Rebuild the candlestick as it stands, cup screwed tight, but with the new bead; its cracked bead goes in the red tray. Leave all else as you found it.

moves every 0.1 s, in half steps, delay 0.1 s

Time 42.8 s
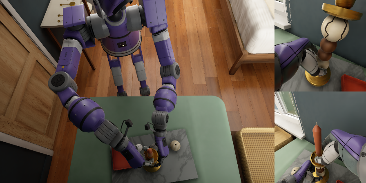C562 R495699278553582522538500407012t516528624i515567625m507544564r490542557e408662344 L496743279445570454436500577029t515483624i516423625m507455563r490457556e526717393

R499502502500530500500t500499500i500501500
R497502503500548500500t500498500i500502500
R498502506500556500500t500498500i500502500e479468502
R500502506500562500500t500498500i500502500e498488499
R502500507500572500500
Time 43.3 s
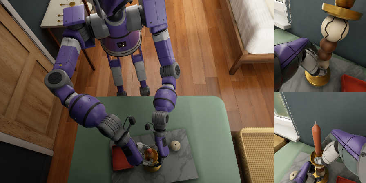C562 R494700279557582501501500400017t516525624i515570626m507544565r490542557e403657344 L496743279445570454437501577029t515483624i516423625m507455563r490457556e526717393

R505496506501582498500t500498500m500500501r500500501
R507498506500594500500m500500505r500499505
R508500507500606500500t499500500i500499500m500500509r500498508
R510500507500606500500t499505500i500494500r500499508
R509502505499590502500
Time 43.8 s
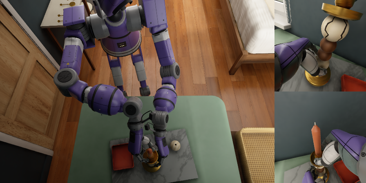C562 R495699279543582462433501426018t515524624i515570626m507543572r490540563e425656345 L496743279445570454436501577029t515483624i516423625m507455563r490457556e526717393

R508502502499578502500t500504500i500494500
R505502504501564502500i500496499
Rt502508498i501492498m500500498r500500498
R499502502502496501500t502514496i502487496m500500497r500500497
R495502496500458500500t502514496i502486496m500500497r500500497
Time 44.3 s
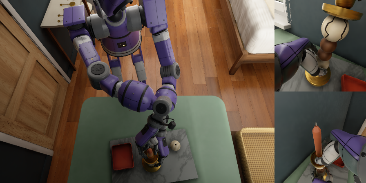C562 R495699279520582446407500464012t515528624i515566626m507544572r490540565e445657351 L496743279445570454437500577029t516483625i516423625m507455563r490457556e526717393

R493502496500434500500t501514496i502484495m500500497r500500497
R492502493500416500500m500500497r500500497
R492502491502402499500t501515496i502486496m500500497r500500497
R492502491502394499500m500500497r500500497
R494502492502400501500
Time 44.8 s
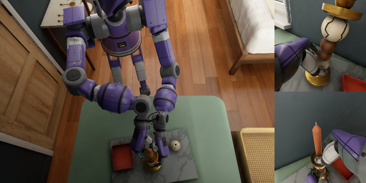C562 R495699279548582470447500415012t516527624i515565625m507544568r490540560e413655344 L496743279445570454436501577029t516483625i516423625m507455563r490457556e526717393

R498502493502408501500t500515496m500500497r500501497e432500503
R500502492501422498500
R498502491501430498500t499513496i502484495m500500497r500501498
R498502491501436498500
R501502490501440498500t499512497i502486496m500501499r500501499
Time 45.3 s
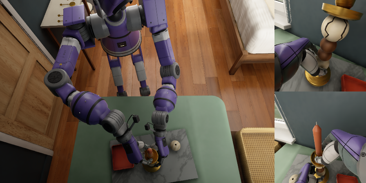C562 R495699279556583509516501401011t516529624i515566625m507544564r490542557e404658344 L496743279445570454436501577029t516483625i516423625m507455563r490457556e526717393

R500502494499456498500t500505499i501494499
R501502498499480498500t500501500i500501500m500500501r500500501
R500500500500512500500t500499500i500501500r500499501
R499502502502540501500t500499500i500502500
R498502506502554501500t500498500i500502500e472462502
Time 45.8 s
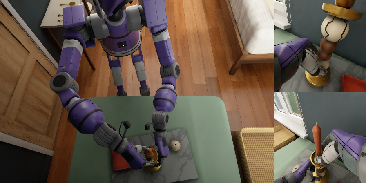C562 R495699278554582518532500405014t516527624i515568626m507544564r490542557e405659344 L496743279445570454436501577029t516483625i516423625m507455563r490457556e526717393

R500502508500558500500t500497500i500503500e485482502
R500502506500566500500i500502500e506492500
R503498503501578498500i500501500
R505500506501584498500m500499503r500499503
R507498506498596499500m500500506r500499505
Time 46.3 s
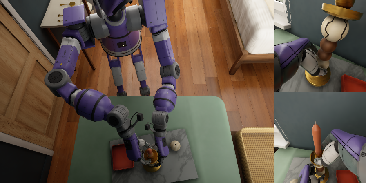C562 R494700279555582486474501403019t516524624i515572626m507544564r490541557e408655344 L496743279445570454436501577029t516483625i516423625m507455563r490457556e526717393

R508500507499608502500t499503500i500496500m499500509r500499508
R511500505499600502500t499505500i500494500
R511502505499588502500i500493500
R505502504501576502500t500502500i500493500
R503502505502552501500t501504499i501495499
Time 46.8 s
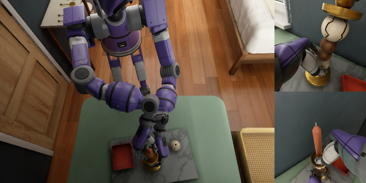C562 R495699279527581449412500453014t514526625i515567626m506544574r490540566e441657350 L496743279445570454436501577029t516483625i516423625m507455563r490457556e526717393

R503502503502520501500t502510497i502491497m500500498r500501498
R499504498500480500500t502513497i502488496m500500497r500500497
R495502496500446500500t501508498i500492497m500500497r500500497
R491502495500426500500t501506499m500500497r500500497
R492502493502410501500t501508498m500500497r500500497
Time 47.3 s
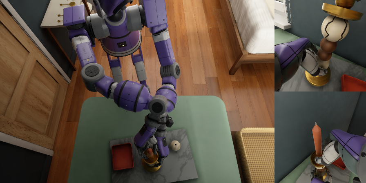C562 R495699279534582454420500440013t516527624i515565625m506544570r490540562e430655346 L496743279445570454436501577029t516483625i516423625m507455563r490457556e526717393

R494502492502396501500t500510498i502491498m500500497r500500497
R494502492502394499500t499512497i502489497m500500497r500501497
R496502493502402499500t499513497i502488497m500500497r500501497
R498502491501414498500t499514496i502486496m500500497e445502503
R500500492501424498500t499513496i502485496m500500497r500501498e472506502
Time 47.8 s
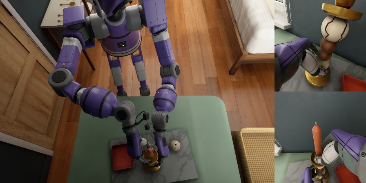C562 R495700279556583492485501401012t516529624i515566625m506544566r490541557e405655344 L496743279445570454436501577029t516483625i516423625m507455563r490457556e526717393

R500500492499434498500m500501498
R501500490499440498500t500512497r500501499
R500500492501444498500
R502500494501464498500
Rt500511497i502487496m500500499r500501500
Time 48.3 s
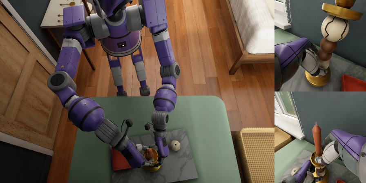C562 R495699278553582522538501407012t515528624i515566625m506545563r490543556e408662344 L496743279445570454436501577029t516483625i516423625m507455563r490457556e526717393

Rt500510497i502488497
Rt499506498i500492498
Rt499503499i500495499m500500501
R498500499500502500500t500501500i500499500
R498502499500508500500t501500500i501500500m500500501
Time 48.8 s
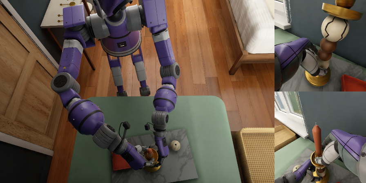C562 R495699278553582523540500408014t515527624i515567626m506545563r490544556e408662344 L496743279445570454436501577029t516483625i516423625m507455563r490457556e526717393

R498502501499528502500t501499500i501501500m500500499
R499502504499546502500t500498500i500501500m500500499
R498500508500554500500t500498500i500502500e477470501
R500502508502560499500t500498500i500503500e494490500
R500502506502572499500t500498500e515498498
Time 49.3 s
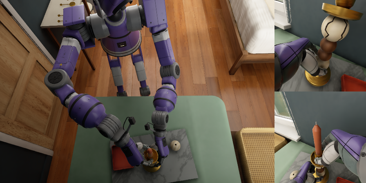C562 R494700279557582505509500400018t515525624i515570626m506545562r490544556e403657344 L496743279445570454436501577029t516483625i516423625m507455563r490457556e526717393

R505500506500580500500
R507500506498590499500m500499505r500498504
R509498505498602501500t500499500m500498507r500499505
R509500505499608502500t500505500i500494500m500499511r500497509
R510500507499594502500t500504500r500498507
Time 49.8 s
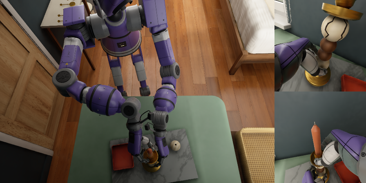C562 R495699279545582464437500422019t515523624i516571626m506543568r490542560e423655345 L496743279445570454436501577029t516483625i516423625m507455563r490457556e526717393

R508502507502582501500t500504500i500494499
R505502504502568501500t500501500i499498499
R503504503501540502500t500506499i500493498m500500499r500500499
R501504502499506502500t501511497i501488497m500500497r500500497
R497502497500466500500t501513496i502486496
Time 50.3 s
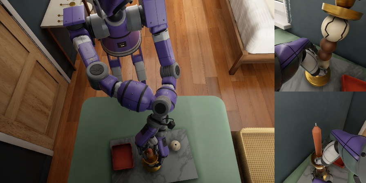C562 R495699279519582446406500467013t515527624i515566625m506543574r490540565e445657351 L496743279445570454436500577029t516483625i516423625m507455563r490457556e526717393

R493502496502438501500t501509498i502489498m500500497r500500497
R491502495502422501500t500507499i501491498m500500497r500500497
R492502493502402501500t500509498i501490498m500500497
R492502491502392499500t500511497i501489497m500500497r500500497
R494504492502398499500t500513497i502488497m500500497
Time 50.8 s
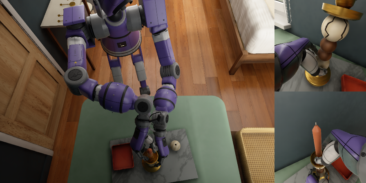C562 R495699279547582468444500417012t516527624i515565625m507544569r490540561e414655344 L496743279445570454436501577029t516483625i516423625m507455563r490457556e526717393

R498504491502408499500i503486496m500500497r500501497e424502503
R500502492501420498500i502486496m500500497e458504502
R500502492501430498500m500500497r500501498e480510503
R500502492501438498500m500501498r500501499e500526500
R501502490500440500500
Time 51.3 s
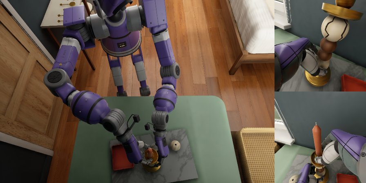C562 R495699279556582508513501401011t516528624i515566626m507544564r490541557e404657344 L496743279445570454436500577029t516483625i516423625m507455563r490457556e526717393

R502502494501452498500t499506498i501492498
R501502496501474498500t500501500i500499500m500499501
R498502499501502498500t500499500i500501500r500499500 Lt498473494
R499502502500532500500t500499500i500502500
R498502506500550500500t500498500i500502500
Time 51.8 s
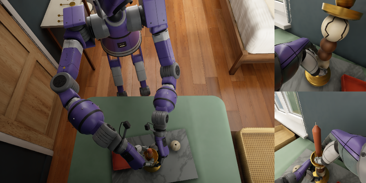C562 R495699278554582520535500406014t516527624i515568626m507543564r490541557e405660344 L496743279445570454436500577029t516483625i516423625m507455563r490457556e526717393

R500502506500558500500t500498500i500502500e483474501
R500502506500564500500t500497500i500503500
R503502505500574500500
R505496506500582500500m500500502r500500502
R505498506500594500500m500500505r500499505
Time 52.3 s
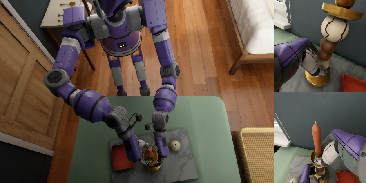C562 R494700279556582488479500402019t516523624i515572626m507543564r490541557e408655344 L496743279445570454436500577029t515483625i516423625m507455563r490457556e526717393

R507498506500608500500t499501500i500497500m500500510r500499509
R509500505500604500500t499505500i500494500
R511502505499592502500i501493500 Lt499473493
R509502505499580502500t500505500i500493500
R505502506501560502500t501501500i500498500
